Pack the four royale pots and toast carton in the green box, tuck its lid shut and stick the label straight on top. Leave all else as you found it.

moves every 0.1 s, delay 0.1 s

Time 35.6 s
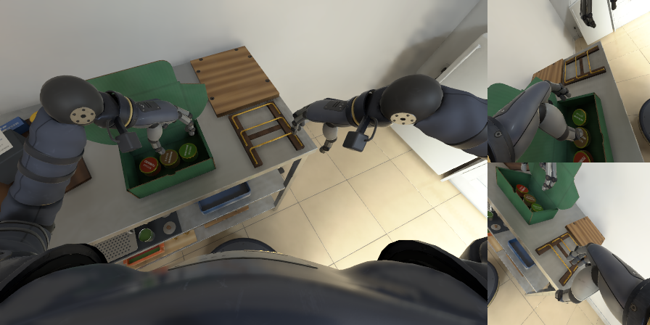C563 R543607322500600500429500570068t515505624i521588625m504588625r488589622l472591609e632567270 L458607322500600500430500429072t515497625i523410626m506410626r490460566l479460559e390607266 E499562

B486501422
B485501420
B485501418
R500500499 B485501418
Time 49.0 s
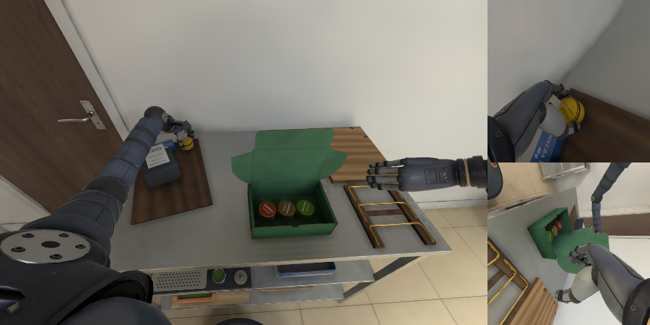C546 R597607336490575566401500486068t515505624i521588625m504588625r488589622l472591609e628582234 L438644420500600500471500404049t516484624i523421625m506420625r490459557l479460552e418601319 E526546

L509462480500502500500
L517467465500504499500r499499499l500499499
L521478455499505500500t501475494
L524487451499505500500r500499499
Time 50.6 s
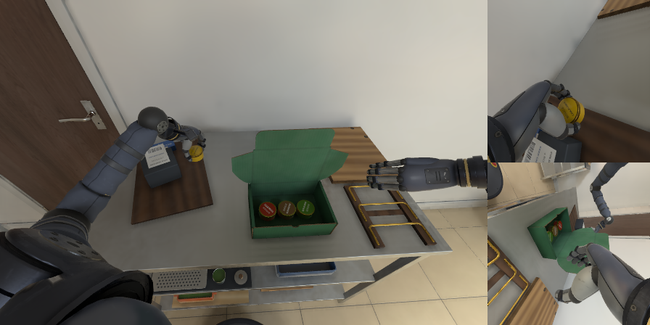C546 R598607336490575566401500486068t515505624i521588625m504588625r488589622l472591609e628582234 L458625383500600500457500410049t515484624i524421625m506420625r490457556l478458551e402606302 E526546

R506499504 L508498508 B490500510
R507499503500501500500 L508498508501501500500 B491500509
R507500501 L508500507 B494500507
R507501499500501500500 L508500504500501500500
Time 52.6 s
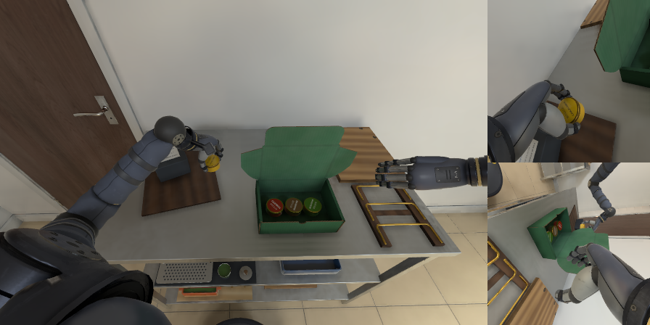C546 R603606337493575566401500489068t515505624i521588625m504588625r488589622l472591609e629581234 L475624367500600501447500415049t515484624i524421625m506420625r490457556l478458551e405610301 E526546

L526499449499506500500
L533499454499505500500
L541498462499504500500
L549498477
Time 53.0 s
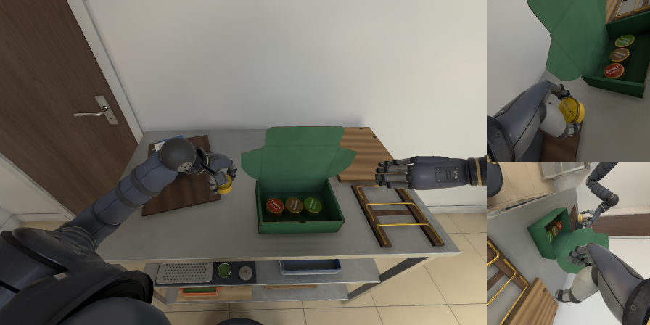C546 R603606337493575566401500489068t515505624i521588625m504588625r488589622l472591609e629581234 L487623345500600500440500420049t515484624i524421625m506420625r490457556l478458551e408614298 E526546

L554499491e557517520
L557499499500499500500
L558499502
L557499503500499500500
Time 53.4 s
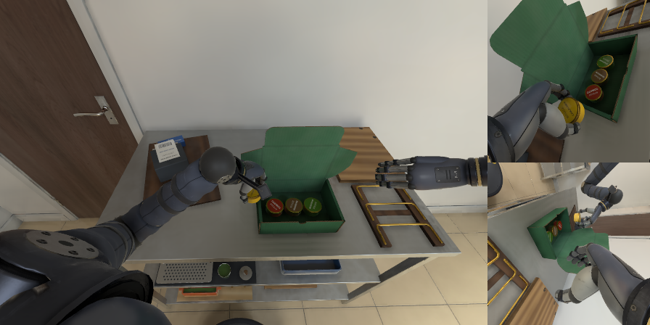C546 R603607337493575566401500489068t515505624i521588625m504588625r488589622l472591609e629581233 L510623338500600500439500421049t515484624i524421625m506420625r490457556l478458551e431621306 E526546

L556499503500498499500
L557499504500498499500
L556500504500498500500e547488512
L553503503e534480519
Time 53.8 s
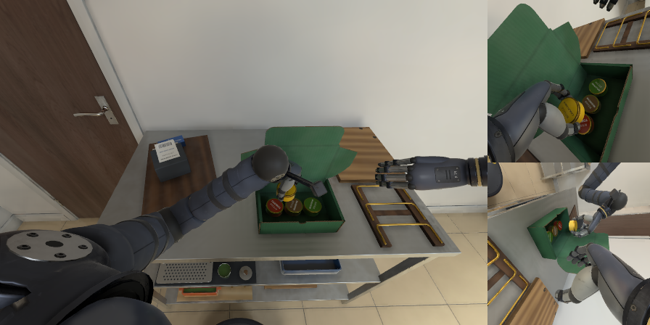C546 R603607337493575566401500489068t515505624i521588625m504588625r488589622l472591609e629581233 L536623340500600500441499419049t515484624i524421625m506420625r490457556l478458551e456620311 E526546

L547506504501499499500e525475522
L534508504e516480516
L520508503e510490506
L509505502e504498501
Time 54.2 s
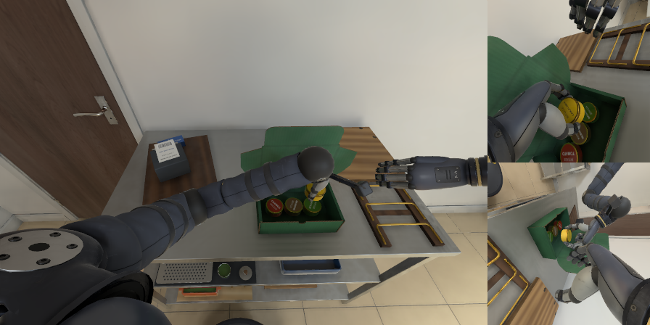C546 R603607337493575566401500489068t515505624i521588625m504588625r488589622l472591609e629581233 L556625341499600501443500418049t515484624i524421625m506420625r490457556l478458551e469611319 E526546

hold
hold
hold
L499506500
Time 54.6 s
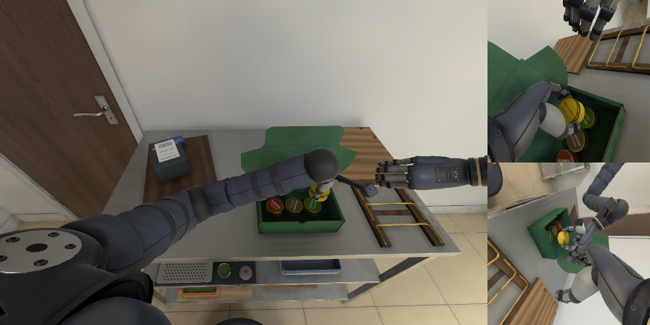C546 R603606337493575566401500489068t515505624i521588625m504588625r488589622l472591609e629581233 L559627342500600500443500418049t515484624i524421625m506420625r490457556l478458551e471610319 E526546

L500513500
L500520500
L499524500
L499522500
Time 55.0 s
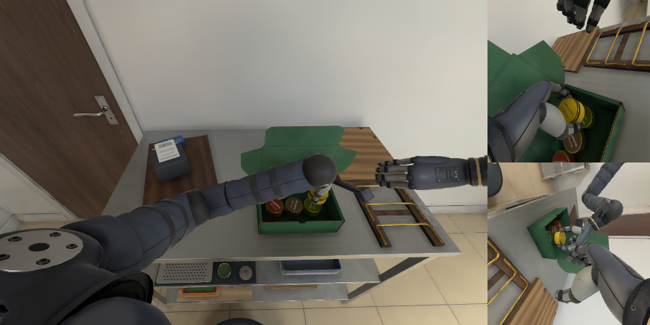C546 R603606337493575566401500489068t515505624i521588625m504588625r488589622l472591609e629581233 L559632342500600500442500418049t515484624i524421625m506420625r490457556l478458551e469612318 E526546

L500517500
L500510500
L499506500t501480496i499509499m500511497
Lt500493499i500503500m500504499
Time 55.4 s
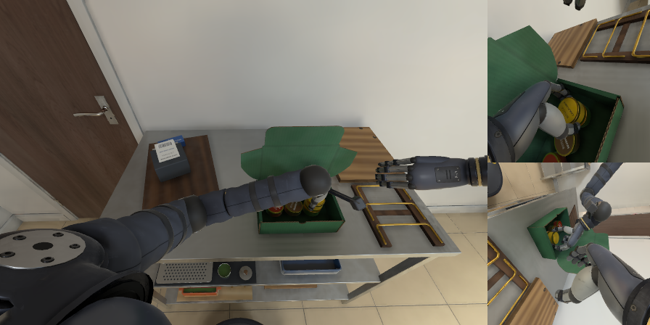C546 R603606337493575566401500489068t515505624i521588625m504588625r488589622l472591609e629581233 L559640342500600500442500418049t515484624i524421625m506420625r490457556l478458551e467615315 E526546

Lt500501500i500499500m500499500
Lt500502500i500498500m500498500
Lt500503500i500497500m500497500
Lt500503500i500496500m500496500
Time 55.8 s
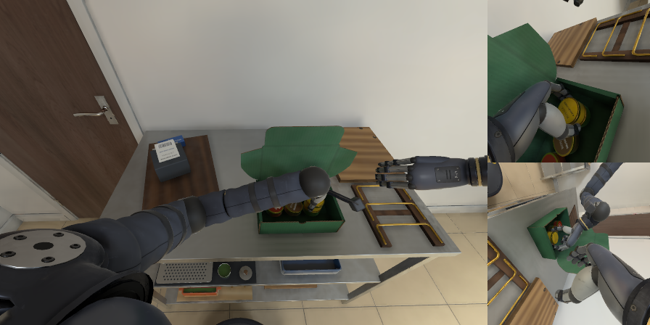C546 R603606337493575566401500489068t515505624i521588625m504588625r488589622l472591609e629581233 L559641342500600500442500418053t515487624i524419625m507419625r490457556l478458551e467615315 E526546

Lt500508500i500493500m500493500r500500503l500502503
Lt500506500i500495500m500496500r500501504l500501503
Lr500502507l501502506
Lr500501504l501501503
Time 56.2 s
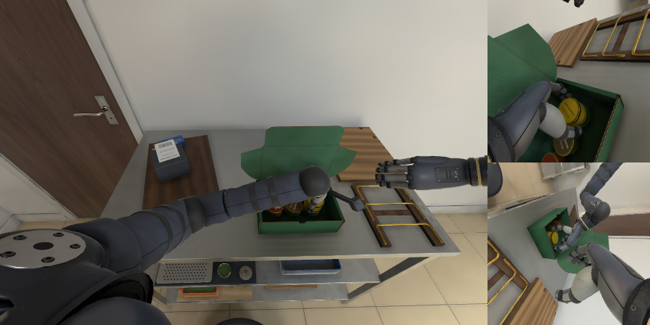C546 R603606337493575566401500489068t515505624i521588625m504588625r488589622l472591609e629581233 L559640342500600500443500418066t515494624i524413625m507412625r490458558l478459553e467615315 E526546

Lr500500503
Lr500500502l500500502
hold
Lr500500502
Ll500500502
L500499499r500501501
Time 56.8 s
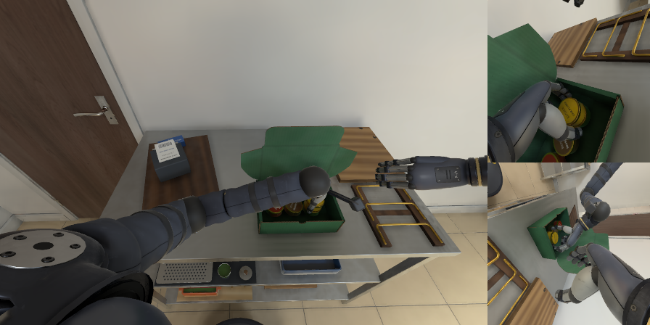C546 R603606337493575566401500489068t515505624i521588625m504588625r488589622l472591609e629581233 L559640342500600500443500418067t515495624i524412625m507412625r490459565l478460558e467615315 E526546

L500490499r500501501
L499479500m500499500
L495467500500499500500
L487461499500498501500e499485514
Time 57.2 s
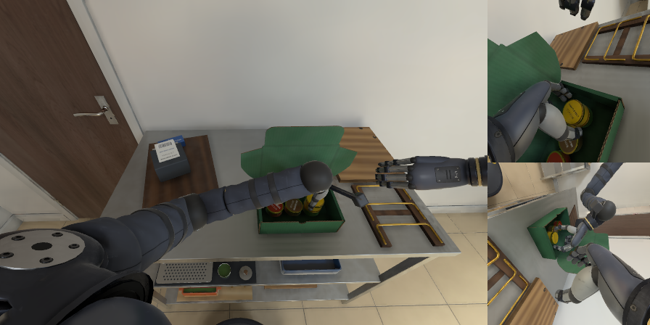C546 R603606337493575566401500489068t515505624i521588625m504588625r488589622l472591609e629581233 L558634342500600500443500418068t515495624i524412625m507412625r490460566l478460560e468614316 E526546

L468472497501495502500e481484519
L450488496501492503500e465493513
L441496496501491504500e459501504
L440499495501491505500
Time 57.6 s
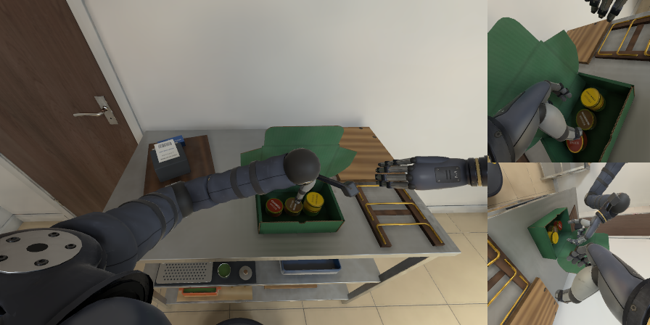C546 R603607337492575566401500489068t515505624i521588625m504588625r488589622l472591609e629581233 L542624341497600502450500413068t515495624i524412625m507412625r490460566l478460560e460609322 E526546

L440500495501491505500
L441500495501491505500
L441500495501491505500
L441500497501491505500
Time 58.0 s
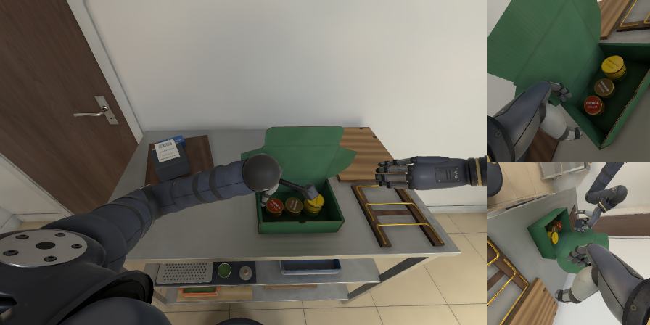C546 R603607337492575566401500489068t515505624i521588625m504588625r488589622l472591609e629581234 L516623339490599504463500407068t515495624i524412625m507412625r490460566l478460560e441610321 E526546

L441500502501490504500e450489491
L442500509501489504500e449483491
L448500522501489503500
L455500535500489502500
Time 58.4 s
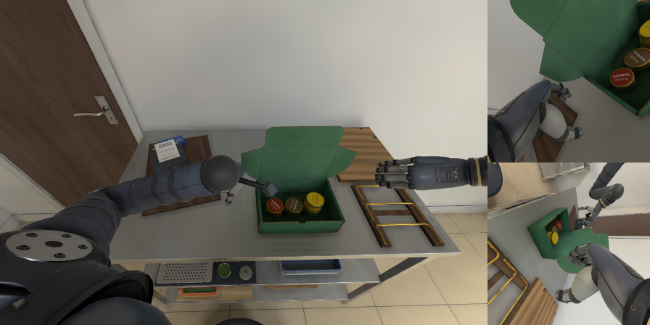C546 R603606337493575566401500489068t515505624i521588625m504588625r488589622l472591609e629581234 L490623341485599504477500403068t515495624i524412625m507412625r490460566l478460560e419606317 E526546

L461500545500488502500
L466500549500488501500
L468500550500489500500
L469500551501489500500
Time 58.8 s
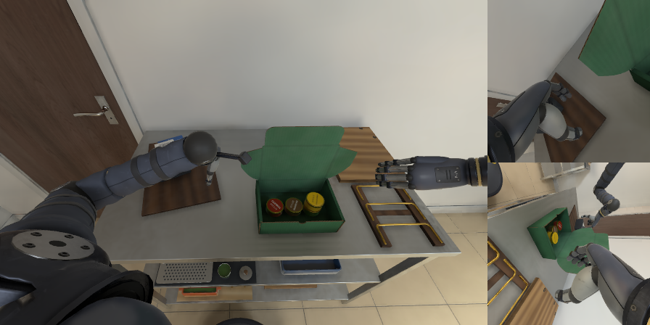C546 R603606337493575566401500489068t515505624i521588625m504588625r488589622l472591609e629581233 L473623361483599500495499400068t515495624i524412625m507412625r490460566l478460560e406598314 E526546

L469500551501488500500
L468500550501488500500
L468500550501489500500e504492509
L469500551501489501500e509493512
